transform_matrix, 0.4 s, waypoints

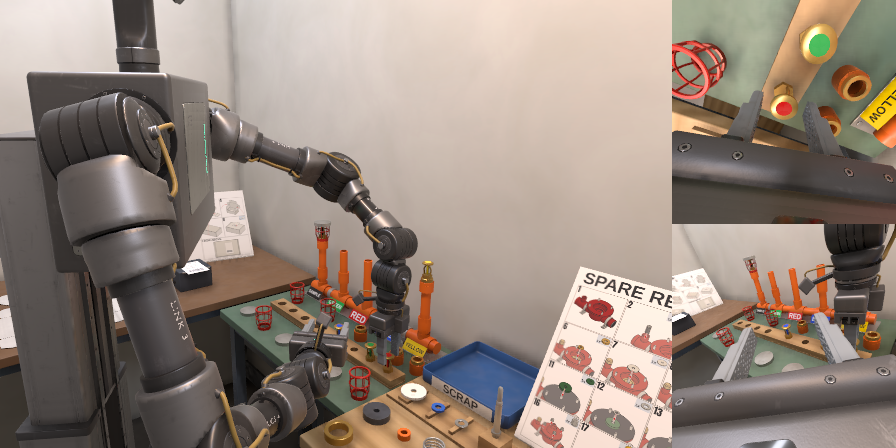R 369 111 185, 31 95 0, 95 -31 0, 66. L 528 198 57, 0 1 -100, 73 68 1, 46. Base. Camera 268 -837 668, 12 96 -25, 99 -12 1
right matrix: -0.001 0.952 0.307 0.369 0.001 -0.307 0.952 0.111 1.000 0.002 0.000 0.185; gripper: 0.066
left matrix: -0.681 0.733 0.004 0.528 0.733 0.681 0.007 0.198 0.002 0.007 -1.000 0.057; gripper: 0.046
base: 0.000 0.000 0.000

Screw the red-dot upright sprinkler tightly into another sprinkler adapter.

right matrix: -0.001 0.951 0.309 0.369 0.000 -0.309 0.951 0.111 1.000 0.001 0.001 0.185
left matrix: -0.681 0.732 0.006 0.528 0.732 0.681 0.006 0.197 0.000 0.008 -1.000 0.035
